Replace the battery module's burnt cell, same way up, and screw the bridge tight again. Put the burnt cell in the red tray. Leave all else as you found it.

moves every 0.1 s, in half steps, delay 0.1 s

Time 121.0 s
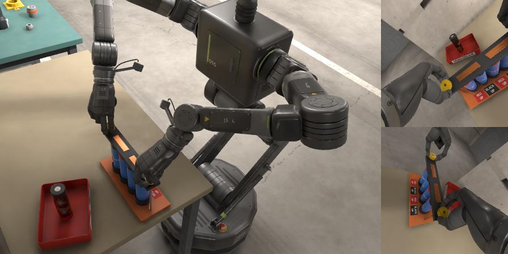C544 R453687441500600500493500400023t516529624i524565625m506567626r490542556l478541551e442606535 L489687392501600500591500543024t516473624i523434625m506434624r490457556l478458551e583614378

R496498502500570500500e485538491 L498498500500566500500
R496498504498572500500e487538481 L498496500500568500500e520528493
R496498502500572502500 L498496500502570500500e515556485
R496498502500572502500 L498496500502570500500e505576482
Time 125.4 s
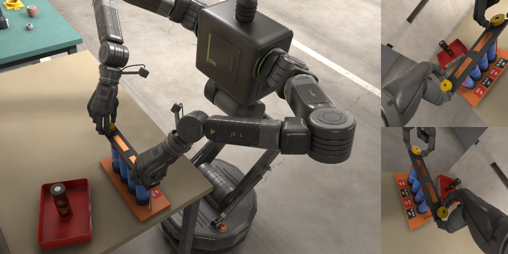C544 R452687441500600501487501401038t515520624i524572625m506573626r490540566l479539559e439612537 L489687392500600500593500538037t514479624i524427625m506428625r490460566l478461560e585623376

R500498502498434500500e484550509 L500498502500432500500
R500500502498430500500 L500496502498430500500
R500498502498426500500 L500496504498428500500
R502498504500420500500e491562474 L500498502500422500500
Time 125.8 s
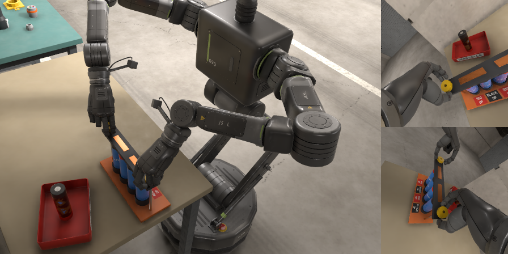C544 R452687441500600500533500406038t515520624i524572625m506573626r490540566l479539559e436624538 L489687392500600500565500576037t514479624i524427625m506428625r490460566l478461560e574622377

R502498502500406500500 L500500502502408498500e411490523
R502498500500392500500 L502498502500394498500e400488531
R502496500500384500500 L500496502500386500500e400486539
R502498502500382500500 L502498502500382500500e407470549
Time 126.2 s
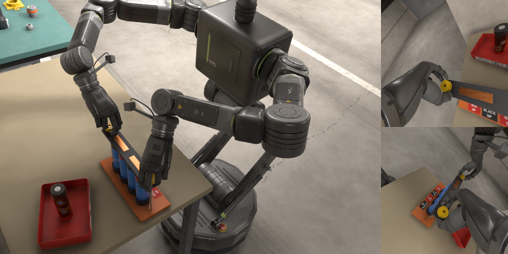C544 R452687441500600500585500447038t515520624i524572625m506573626r490540566l479539559e437633524 L489687392500600500504500600037t514479624i524427625m506428625r490460566l478461560e556620382

R504500502500380500500 L504500502500380498500e411462557
R502498502500380500500 L502494500498380498500e425464556
R502496502500380502500 L502496500500380500500e439476549
R502498502502390504500 L502496502500390502500e452492537
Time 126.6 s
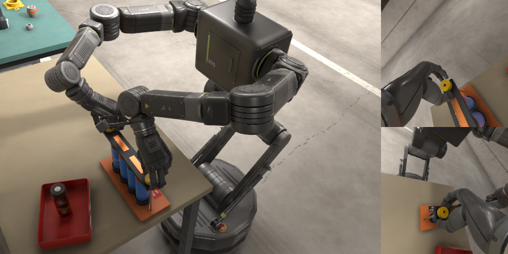C544 R452687441501600499597499526038t515520624i524572625m506573626r490540566l479539559e446635503 L489687392501600500429500570037t514479624i524427625m506428625r490460566l478461560e541614393

R502496502502430504500 L500496502500430500500
R500496502502472504500 L502498502500474500500
hold
hold
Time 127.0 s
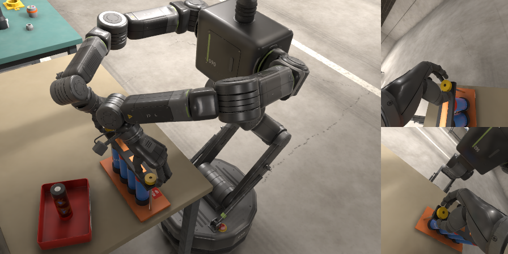C544 R452687441501600500578500563038t515520624i524572625m506573626r490540566l479539559e450634496 L489687392500600500407500536037t514479624i524427625m506428625r490460566l478461560e538614395

hold
R500498502500500500500
Rt500503500i500498500m500496499 Lt501497500i500503500m500503500
R502498502500504500500t500508500i500492500m500491499 L500498502500504500500t501492500i500509500m500509500
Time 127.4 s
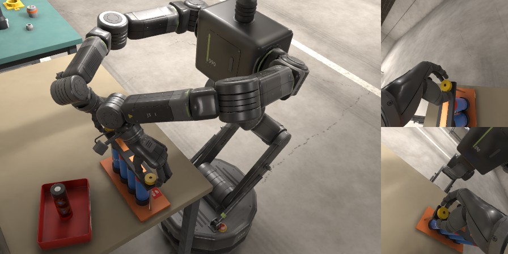C544 R452687441500600500578500563037t515520624i524572625m506573625r490540566l479539559e450634496 L489687392500600500407500536037t514479624i524427625m506428625r490460566l478461560e538614395

R502498502500508500500t500503500i500497500m500498500 L500498502500508500500t501498500i499501500m500501500
Rt501506499i500498499m500498499r500500499 Lt501492498i499504499m500503499r500500499l501499498
Rt501513497i499496499m500495498r500500497l500500498 Lt501485496i499506498m500506497r500500497
Rt502517495i499493498m500492497l501500497 Lt501480494i499510497m500510496l501500497
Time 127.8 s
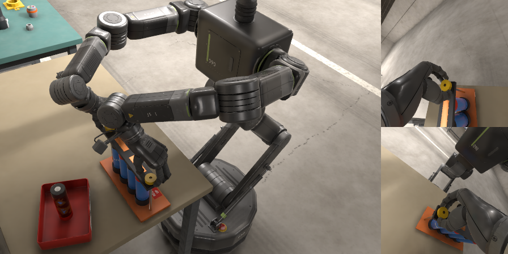C544 R452687441500600500580499560027t515526624i524567625m506568624r490540565l479539559e450634496 L489687392500600500408500539026t516473624i523432625m506432625r490460565l479461559e538614395

R502498504500508502500t502516496r500500497 L502496502500508500500t501485496i499507498m499508497r500500497l501500497
R502498504500544502500t502517496i499493499m499491498r500500497l501501498 L502496502500544500500t501489497i499505499m499507498r500500497e510484499
R502498504498580500500i499493499r500500497l500500498 L502496502500580500500r500500497l500500498
R502498504498602500500t502518495r500500497l500500498e453502585 L500496502498602500500t500488497r500500497l500500498e535466488
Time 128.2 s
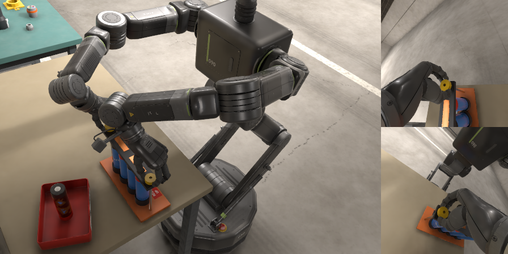C544 R452687441500600501590500543024t515527624i523566625m506567625r490540562l479540556e446635503 L489687392500600501417500557024t516472624i523434625m505433624r490460561l479461555e540611394

R502500502498610500500t502519494i499492498m500490497r500500497l500500498 L500496502498610500500l500500498
R502500502500614500500t502521494i499491498m500489497l500501498e460490608 L500496500500612500500t499486496i500506499r500499497l500499498
R500500500498616500500m500489496r500501498l500501498 L502498500500614500500t500484495i500507498m501508497l500499498
R500500500498614500500r500501498 L502498500500614500500t500482494i499508498m501509497e584490463
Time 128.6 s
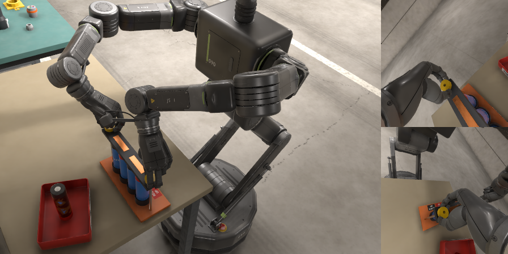C544 R452687441500600501595501469023t514528624i524565625m506567625r490540558l479540553e437633523 L488687392500600500480500598023t516472624i524434625m505433625r490459558l479460553e552606389

R500500500498610500500e487464589 L502498500500610500500i499507498m500509497r499499499l500499499e594516455
R498500500498602500500r500501499l500501499 L500496498500600500500
R498500500498592500500 L500496498500588502500r500499499l500499499
R498500500498580502500e515420519 L500496498500580502500r500499499
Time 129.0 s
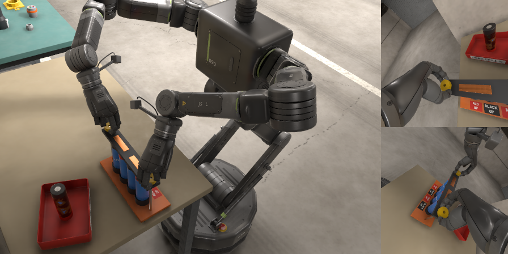C544 R453687441500600500549500413023t515528624i524565625m506567625r490541557l478541551e436625538 L489687392501600500551500586023t516472624i524435625m506433625r490458557l478459551e570609382

R498500502500570502500r499501499 L500496498500570502500
R498500502500564500500 L500496498500562500500
R496500502500560500500e523438485 L498496498500558500500e542510492
R498500502500562500500e513470483 L498498498500562500500
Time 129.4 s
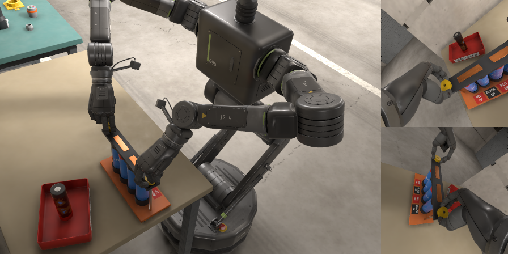C544 R453687441501600500503500400023t515528624i524565625m506567625r490542556l478542551e440609537 L489687392501600500586500552023t517471624i524435625m506433625r490458556l478458551e581613379

R498502502502566502500e497508488 L498498498502564500500
R496500502500570502500e487536489 L498498498502566500500
R496500502500572500500 L496496498500566500500e518530491
R494500502500572500500 L496496498500568502500e515558485
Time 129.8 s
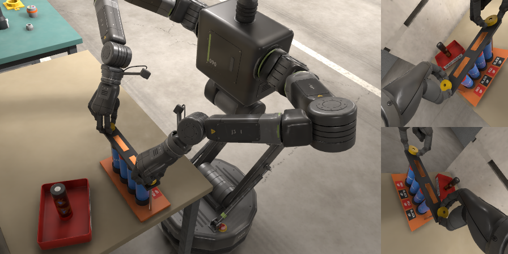C544 R453687441500600500465500406023t515528624i524565625m506567625r490542556l478542551e440611535 L489687392501600500599499515023t517472624i524435625m506434625r490458556l478458551e585614378

R496500502500572500500 L496496498502570502500t498481494r500499500e507578482
R496500504500576502500 L496496498502574500500
R496500504502584500500 L496498500502582500500e473582489
R494500504502594500500 L496498500500592500500
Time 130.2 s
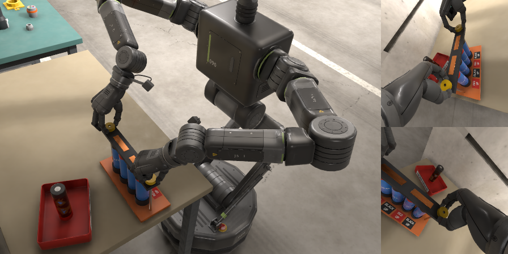C544 R453687440500600499420499440023t515528624i524565625m506567625r490542556l478542551e443610522 L489687392500600499592499460023t517472624i524435625m506434625r490457556l478458551e585630375

R494500504502604500500 L496498500502602500500
R496500504502610500500e535510410 L496498500502610498500
R496500506502614500500 L496498502502614498500t496483495
R496500506502616500500e544512418 L496498504502614498500
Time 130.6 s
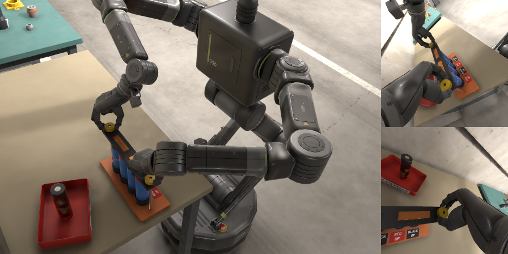C544 R453687440500600499400500508023t515527624i524564625m506566625r490542556l478542551e449612505 L489687391500600499542499409023t517470623i524434625m506433625r490457556l478458551e569637376

R498500506502614500500 L496498504502614498500e388496534
R500500508502614500500 L496498504500614498500
R500500508502614498500e531522448 L496498504500614498500e402488545
R500500508502612498500t506522493r500501500e532518456 L498498506500612498500e414470547
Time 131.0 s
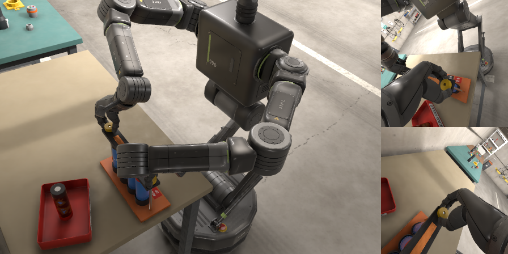C544 R452687440499600499428500570023t512527624i524563625m506566625r490542556l478542551e454615495 L489687391499600499475499403022t517470624i524433625m506432625r490457556l478458551e554637381

R502498506500580500500e518516471 L498496506500578498500
Rt510522493i499495498 L500496506500536496500
R506498506500510498500 L500498506500510498500t493485494i498510497
Rt512522493m499489496
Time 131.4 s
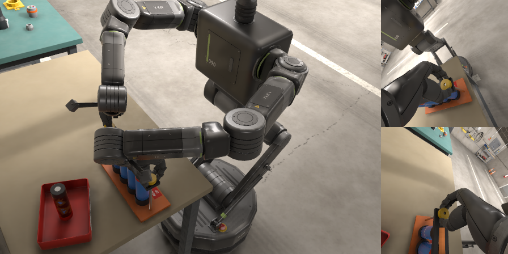C544 R452687440499600500475500597022t509527624i524561624m507566625r490543556l478542551e458618490 L489687391500600500429500430022t519470624i524433625m505433625r490457556l478458551e543633387

hold
R504500506t507513497i499497499m499493498 Lt495491497i500506498m501506498
Rt500502500i500499500m500499500 Lt499498500i500501500m500501500
Rt499499500i500501500m500501500 L500498504t500501500i500499500m500499500
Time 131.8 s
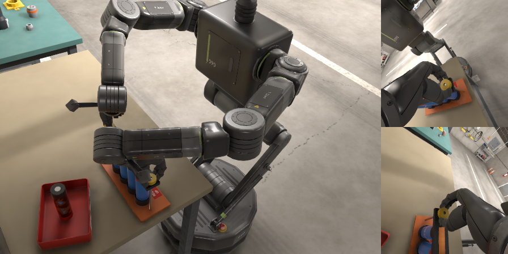C544 R452687440499600500475500597023t510527624i524562624m507566625r490543556l478542551e458618490 L489687391500600500428500430023t519470623i523433625m505433625r490457556l478458551e543633387

Rt499499500m500502500 Li500498500m500498500
Rt500499500i500502500m500502500 Lt499501500i500498500m500498500
Rt500499500i500503500m500503500 Lt499502500i500497500m500497500
R502486504t502494500i500509500m500507500r500499502l500499502e506488498 L502486504t497509500i500493500m500493500r500501502l500501502e496490502
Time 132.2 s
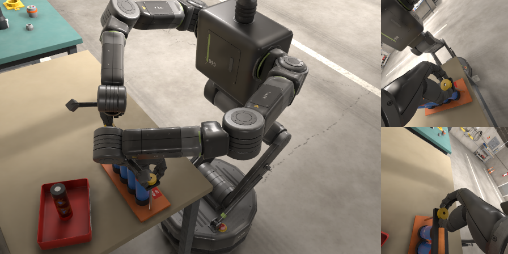C544 R452687441500600500476500597028t510524624i524564625m507569625r490543556l478542551e458618490 L488687391500600500428500431027t520472624i523430625m505431625r490457556l478458551e542633387

R502458506500498500500t504487500i499515501m500512500r500497504l501497503e512466501 L502458504498498500500t496517500i500488500m500488500r500503504l500501503e500468504
R501436518500488504500t504485500i499518501m500515500r500497505l501498505e511442515 L510436501492494508500t497519500i500484500m501484500r500502506l501503504e524442495
R498436544499466512500t503486500i500516500m500514500r500499506e498424544 L530436502481482525500t498515500i500487500m501487500r500501504l501501505e578436468
R498448568497448520500 L548448501472470540500i500493500
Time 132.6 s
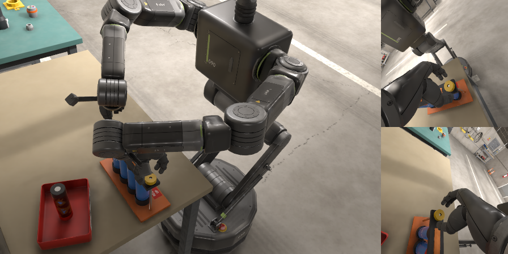C544 R452679443498600500470499595058t514510624i524582626m507583625r490540561l479539555e459607494 L489679391496600496430495429061t516490624i523415625m506415625r490460561l478461555e549623385

R502458574493436524500t501496500r500501503l500500502 L558458503469464550500r500500502l500500503
R509462564489434525500r500500502 L558462503471462554500r500500502
R515464551483434525500r500500502l500500502 L556466503473464558500r500500502l500500502
R516466541477438525500 L554470501477468559500r500500502
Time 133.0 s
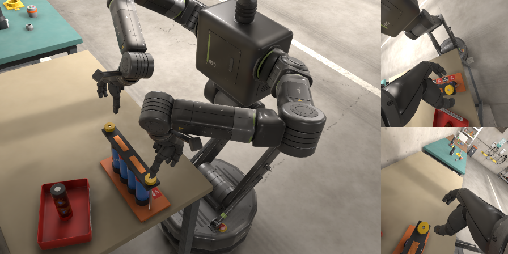C544 R452672454484598492437497578070t515504624i524589625m507589625r490540565l478539558e457596507 L498672390470592474453462420070t516496624i523411625m506411625r490460564l478461558e573619378

R518470533475444525500l501500501 L550472501481472557500r500500502
R519476525479456521500e491482557 L542478504487480547500
R513486513489474513500 L524486503492488529500
hold
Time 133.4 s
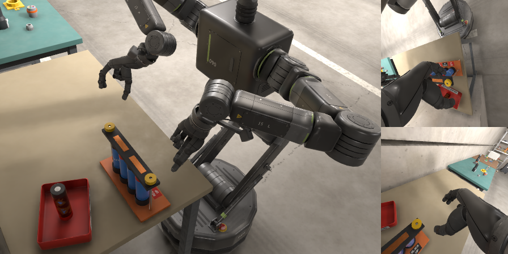C544 R455665460475591467412493546071t515504624i524589625m507589625r490540566l479539559e455588524 L508665389444568452492438422070t516496624i523411625m506411625r490460566l478461559e604623378

hold
L496500502
hold
hold
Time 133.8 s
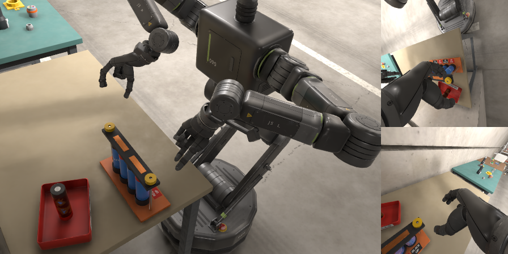C544 R455665460475591466411492545071t515504624i524589625m507589625r490540566l479539559e455588524 L508665389444567451494438422070t516496624i523411625m506411625r490460566l478461559e604623378

R500498504
hold
L500498502
hold
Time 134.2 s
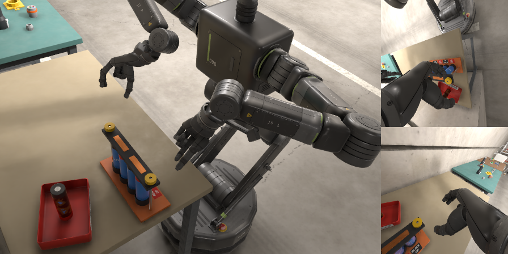C544 R455665460475591466411492545071t515504624i524589625m507589625r490540566l479539559e455589524 L508665389444567451494438422070t516496624i523411625m506411625r490460566l478461559e604623378

hold
hold
hold
hold
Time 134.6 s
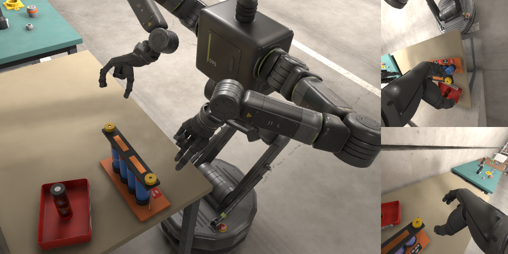C544 R455665460475591466411492545071t515504624i524589625m507589625r490540566l479539559e455589524 L508665389444567451493438422070t516496624i523411625m506411625r490460566l478461559e604624378

hold
hold
hold
hold
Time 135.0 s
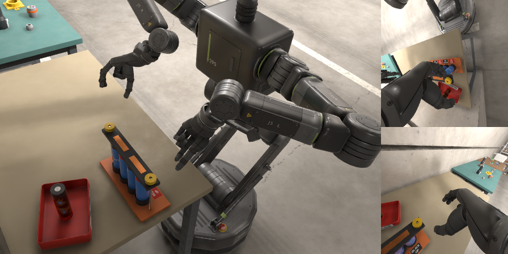C544 R455665460475591466411492545071t515504624i524589625m507589625r490540566l479539559e455589524 L508665389444567451493438422070t516496624i523411625m506411625r490460566l478461559e604624378

done
